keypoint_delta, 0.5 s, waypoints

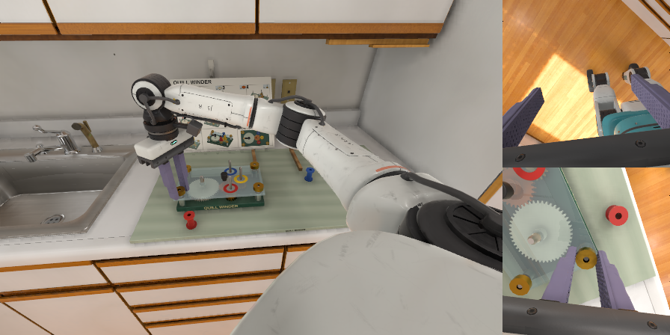R -195 370 421, 0 100 0, -46 0 -89, 29. L -314 207 -83, 0 100 0, 62 0 78, 128. Base. Head -51 35. Camera 451, 0 57 82, 100 0 0

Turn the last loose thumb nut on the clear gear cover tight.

R500500499497500461503500539 L500500500 B500500500
